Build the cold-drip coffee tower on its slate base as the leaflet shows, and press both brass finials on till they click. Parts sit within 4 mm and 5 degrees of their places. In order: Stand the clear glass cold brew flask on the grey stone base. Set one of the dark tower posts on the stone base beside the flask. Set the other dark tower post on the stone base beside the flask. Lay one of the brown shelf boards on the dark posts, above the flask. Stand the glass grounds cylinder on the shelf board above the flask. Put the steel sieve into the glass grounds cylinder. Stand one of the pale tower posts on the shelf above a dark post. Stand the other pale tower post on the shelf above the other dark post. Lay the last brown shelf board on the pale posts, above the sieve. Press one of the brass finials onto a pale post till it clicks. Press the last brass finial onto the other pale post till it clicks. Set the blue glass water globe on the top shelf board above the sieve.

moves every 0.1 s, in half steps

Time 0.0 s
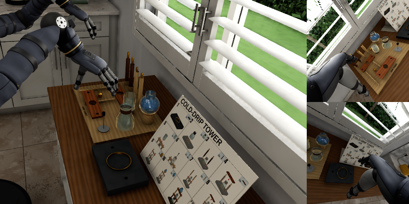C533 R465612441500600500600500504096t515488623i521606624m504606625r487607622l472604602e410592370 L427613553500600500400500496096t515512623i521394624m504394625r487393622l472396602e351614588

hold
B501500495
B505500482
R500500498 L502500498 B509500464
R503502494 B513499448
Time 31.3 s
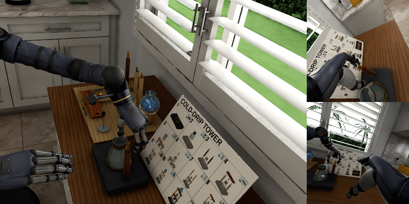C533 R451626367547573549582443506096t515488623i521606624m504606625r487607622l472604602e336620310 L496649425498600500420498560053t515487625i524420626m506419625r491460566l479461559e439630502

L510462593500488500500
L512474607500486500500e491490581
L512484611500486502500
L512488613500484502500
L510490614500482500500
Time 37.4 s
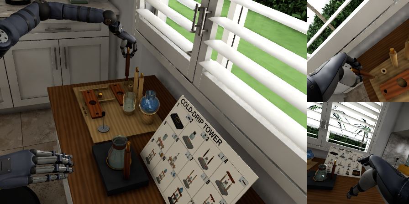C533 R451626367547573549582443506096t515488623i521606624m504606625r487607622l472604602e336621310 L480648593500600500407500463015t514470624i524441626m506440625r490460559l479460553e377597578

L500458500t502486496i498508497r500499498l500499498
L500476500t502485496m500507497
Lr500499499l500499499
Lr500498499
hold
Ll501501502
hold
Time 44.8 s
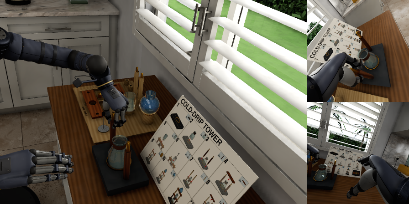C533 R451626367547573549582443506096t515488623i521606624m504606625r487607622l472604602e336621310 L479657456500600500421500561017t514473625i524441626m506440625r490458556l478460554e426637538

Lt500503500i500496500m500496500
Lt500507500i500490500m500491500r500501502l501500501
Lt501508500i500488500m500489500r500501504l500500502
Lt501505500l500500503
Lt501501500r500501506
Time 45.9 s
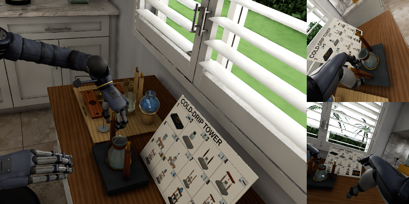C533 R451626367547573549582443506096t515488623i521606624m504606625r487607622l472604602e336621310 L479658456500600500421500561038t515480625i524426626m506427625r490460566l479461559e426637538

L498490504t500508500i500493500m500492500
L499482512t500516500i500484500m500484500
L501480532500502502500t500523500i500478500m500478500
L504486556502506502500t500525498i500476499m500476500
L505498580502510502500
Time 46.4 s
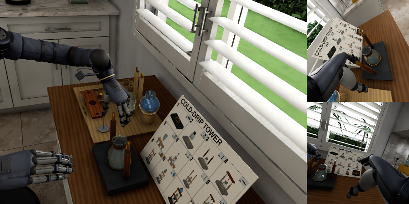C533 R451626367547573549582443506096t515488623i521606624m504606625r487607622l472604602e336621310 L479654464500600501423499563094t515507624i524398625m507399626r490460566l479461560e424635543

L504508596502516502500
L499516605504520504500
L492520608505522506500
L479522603505522506500m500499500
L462524599504524504500
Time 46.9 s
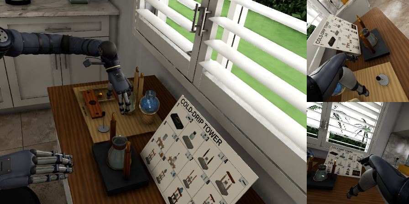C533 R451626367547573549582443506096t515488623i521606624m504606625r487607622l472604602e336621310 L477659492497600505436494577096t515512623i524396625m506394626r490460566l479461560e410629560

L445524590504524504500
L432522582504524504500
L425524572505522506500
L423530567505520506500
L428542556504516504500
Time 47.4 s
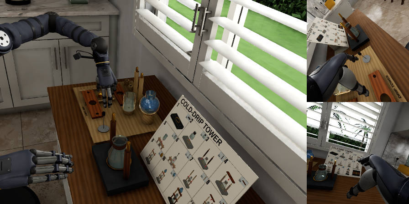C533 R451626367547573549582443506096t515488623i521606624m504606625r487607622l472604602e336621310 L458666513495599510453489588096t515512623i524396625m507394626r490460566l479461560e390609575

L441550547502512502500
L463548528
L483540514
L494526505
L498514502
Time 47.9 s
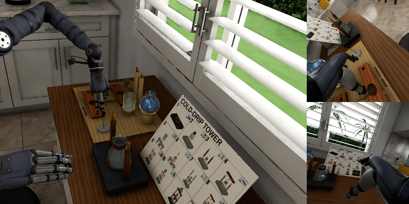C533 R451626367547573549582443506096t515488623i521606624m504606625r487607622l472604602e336621310 L451676518495599510457488589096t515512623i524396625m507394626r490460566l479461560e384598577

hold
hold
hold
L500524500t500491501i500504500m500504499
L500548500502500500500t500490501i500504500
L500554502t500492501i500503500m500505500
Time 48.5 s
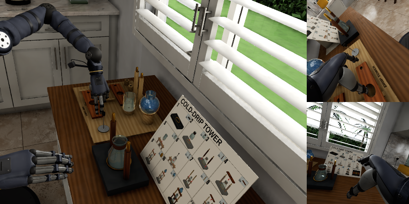C533 R451626367547573549582443506096t515488623i521606624m504606625r487607622l472604602e336621310 L451682518495599511457488589090t515505624i524402627m506397625r490460566l479461560e385601577

L500544502t500494500m500506500
L498532500t500494500i500497498m500506500
L498522498t500495500i500494498m500505500
Lt500499500i500492497m500506500
L500504500m500506500
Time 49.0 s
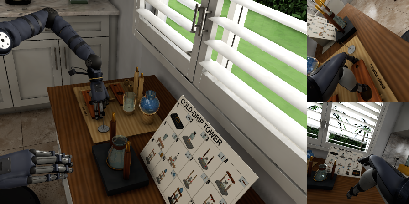C533 R450626367547573549582443506096t515488623i521606624m504606625r487607622l472604602e336621310 L451689518495599511456488589081t515500624i523403627m506405625r490460566l479461560e387605576

Lt500497500m500501500
Lt500489501i500499500m500503501r500500499l500500499
Lt500480501i500503501m500507501r500500497l500500497
Lt501476500i500507502m500511500
Lt500479499r500500497l501500497
Lm500513499r500500497
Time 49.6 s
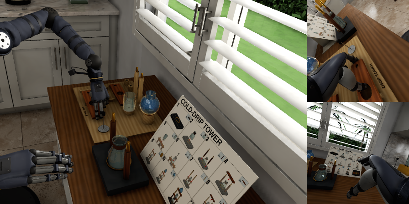C533 R451626367547573549582443506096t515488623i521606624m504606625r487607622l472604602e336621310 L451689518495599511456488589078t515496625i523402627m506404625r490460563l479461556e387605576

Ll501499498
Lr500500497l500500498
L500498500
L500488500r500500497l500500498
L500472500
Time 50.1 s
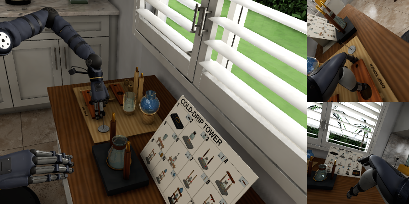C533 R451626367547573549582443506096t515488623i521606624m504606625r487607622l472604602e336621310 L451688518495599511456488589078t515496624i523403627m506404625r491460559l479460553e386604576

L500460500
L498458500r499499498l500499499
L500464500
L500480500
L500494500500500502500r500498499l500499499
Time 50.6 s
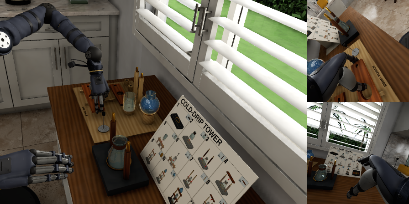C533 R451626367547573549582443506096t515488623i521606624m504606625r487607622l472604602e336621310 L451680518495599511457488589078t515496624i523403627m506404625r490459557l478459552e384600577

hold
hold
Ll501501503
Lm500511500
hold
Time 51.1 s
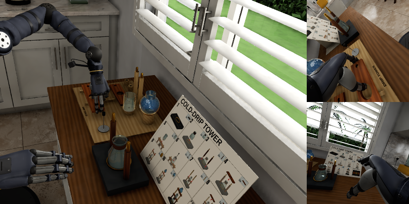C533 R451626367547573549582443506096t515488623i521606624m504606625r487607622l472604602e336621310 L451680518494599511457487589078t515496624i523402627m506404625r490457556l479459553e385600577

Ll501501502
hold
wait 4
L500478500
L500454500
L500428500e480480504
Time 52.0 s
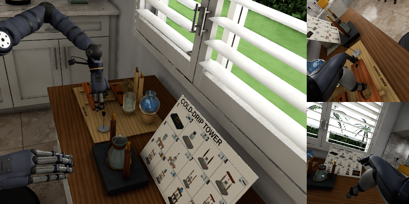C533 R451626367547573549582443506096t515488623i521606624m504606625r487607622l472604602e336621310 L451675518494599511457488589078t515496624i523402627m506404625r490457556l479460555e384598577

L500410500
L502396496
L505390489
L513394470500502500500
L521402453
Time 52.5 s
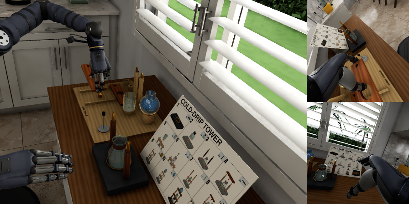C533 R450626367547573549582443506096t515488623i521606624m504606625r487607622l472604602e336621310 L452648515495599511457488589078t515496624i523402627m506404625r490457556l479460555e382597577

L529424436498500500500
L538446421496500498500e615628445
L544470407
L545484397498502498500
L545496393498502498500
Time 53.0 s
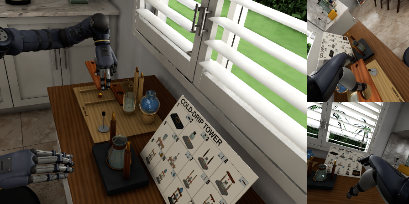C533 R451626367547573549582443506096t515488623i521606624m504606625r487607622l472604602e336620310 L462635494496600508457491590078t515496624i523402627m506404625r490457556l479460555e410625562

L545500395498500496500
L545502397496500496500
L545502397496502496500
L545504397496502496500
L545504397496502496500
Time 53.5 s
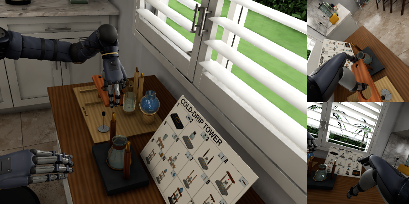C533 R451626367547573549582443506096t515488623i521606624m504606625r487607622l472604602e336620310 L475636465498600505458494591078t515496624i523402627m506404625r490457556l479460555e428630538

L545504397496500496500
L545502397496500496500
L545504399496502496500
L548506400496502496500
L543508411
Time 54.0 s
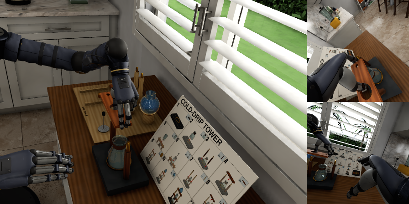C533 R451626367547573549582443506096t515488623i521606624m504606625r487607622l472604602e336620310 L487637438500600502459498591078t515496624i523402627m506404625r490457556l479460555e438628514

L534510424498500498500
L524510447
L515510470498500498500
L509508487
L504506496
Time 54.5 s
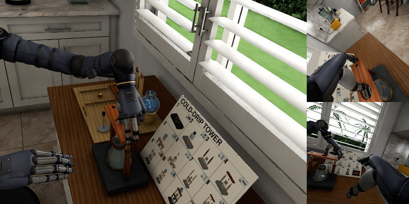C533 R451626367547573549582443506096t515488623i521606624m504606625r487607622l472604602e336620310 L493639424501600501459499591078t515496624i523402627m506404625r490457556l479460555e440626501

hold
L500500500
hold
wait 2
L498502502500500498500
L498506502
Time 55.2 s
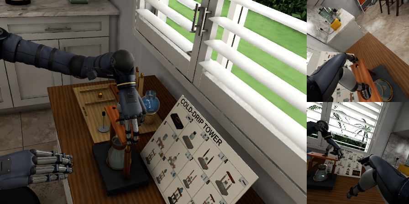C533 R451626367547573549582443506096t515488623i521606624m504606625r487607622l472604602e336620310 L493640424501600501459500591078t515496624i523402627m506404625r490457556l479460555e440627502

L500510502
L500512500
L500516500
L498516500
L498510502
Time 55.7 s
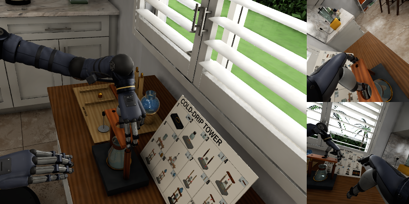C533 R451626367547573549582443506096t515488623i521606624m504606625r487607622l472604602e336620310 L493643424502600500459500591078t515496624i523402627m506404625r490457556l479460555e439629503

hold
hold
hold
L500508500
L500520500
L500530500
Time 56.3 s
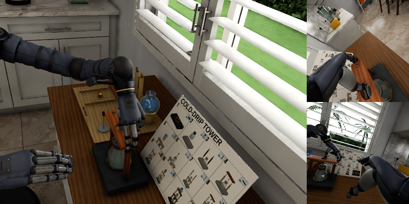C533 R451626367547573549582443506096t515488623i521606624m504606625r487607622l472604602e336620310 L493646425502600500459500591078t515496624i523402627m506404625r490457556l479460555e439630503

L500532500
L500526500
L500518500
hold
hold
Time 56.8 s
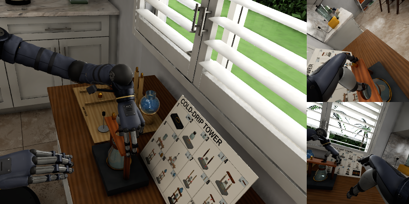C533 R451626367547573549582443506096t515488623i521606624m504606625r487607622l472604602e336620310 L493652425502600500459500591078t515496624i523402627m506404625r490457556l479460555e438633504

hold
L500502500t500485500i500505501m500509500l500501501
Lt500495500i500502500m500503500
Lt500501500i500499500m500499500l500499500
Lt500502500i500498500m500498500l500499499
Lt500503500m500497500
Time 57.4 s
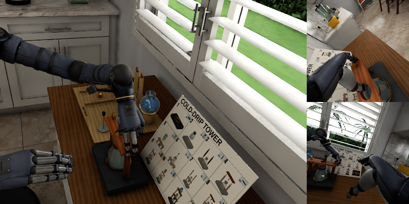C533 R451626367547573549582443506096t515488623i521606624m504606625r487607622l472604602e336620310 L493652425502600501459500591082t515498624i523400626m507402625r490457556l478460554e438633504

Lt500504500m500496500
Lt500511500i500496499m500495500r500502503l501500502
Li500493498m500497500r500502507l500500503
Lr500500505
Lt500501500r500500503l500500502
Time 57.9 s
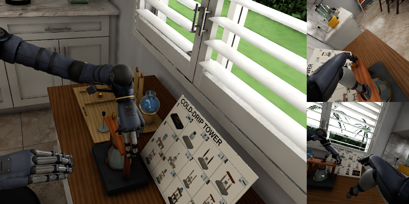C533 R451626367547573549582443506096t515488623i521606624m504606625r487607622l472604602e336620310 L493652425502600501459500591096t515509624i523395625m507397625r490459562l478460557e438633504

Lr500500502
Ll501500501
Li500502500r500500502l501500501
Li500503501r500500502
Ll500501501
L500498500r500501501
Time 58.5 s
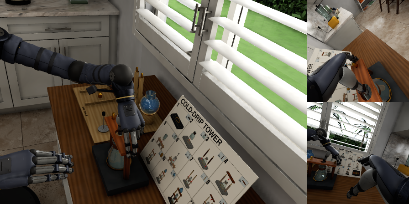C533 R451626367547573549582443506096t515488623i521606624m504606625r487607622l472604602e336620310 L493652425502600501459500591096t515509624i523397625m507397625r490459565l479461559e438633504

L500488502r500501501
L499476506
L498462518e506478515
L498454534
L497460565
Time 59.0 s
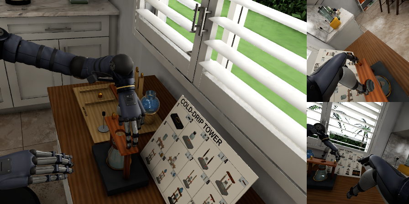C533 R451626367547573549582443506096t515488623i521606624m504606625r487607622l472604602e336621310 L492643430502600501459500591096t515509624i523398625m507397625r490460566l478461560e439630507

L496474593
L496492609
L496500613
L496504613500502502500
L494504611
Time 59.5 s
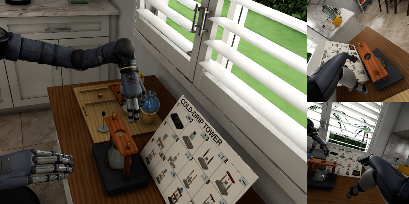C533 R451626367547573549582443506096t515488623i521606624m504606625r487607622l472604602e336621310 L491642459502600500460500592096t515509624i523398625m507397625r490460566l478461560e433631527

L494506611500502502500
L496506613
L496504613500502502500
L496504613
L494504613
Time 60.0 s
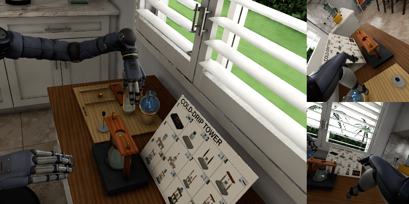C533 R451626367547573549582443506096t515488623i521606624m504606625r487607622l472604602e336621310 L490643489501600500461500592096t515509624i523398625m507397625r490460566l478461560e423631545

L494504611500502502500
L494504611e461480550
L496506611
L497510605
L496516593
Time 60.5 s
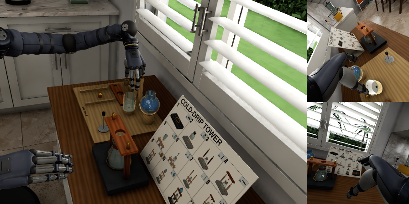C533 R451626367547573549582443506096t515488623i521606624m504606625r487607622l472604602e336620310 L489645518500600500462500592096t515509624i523398625m507397625r490460566l478461560e413627558

L497522565
L498526536
L500518518
L499510508
hold
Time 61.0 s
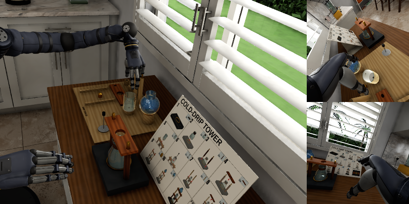C533 R451626367547573549582443506096t515488623i521606624m504606625r487607622l472604602e336620310 L489650526500600500462500592096t515509624i523398625m507397625r490460566l478461560e410627561

hold
hold
L500526500t500494500i500504500m500505500
L500552500500502500500
L500560502t500495500i500504500m500505500
L500554500500500500500t500495500i500504500m500505500
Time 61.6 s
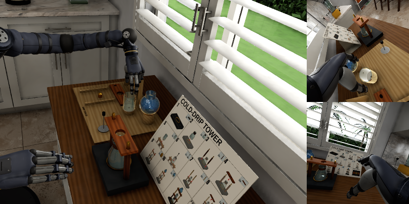C533 R451626367547573549582443506096t515488623i521606624m504606625r487607622l472604602e336620310 L489658526500600500463500593086t515503624i523402626m507402625r490460566l478461560e408629562

L500548500t500494500i500504500m500505500
L498542500t500494500i500504500m500505500
L500536500t500494500i501504500m500505500
L500530500t500494500i501504500m500505500
L500522500t500494500i500504500m500505500
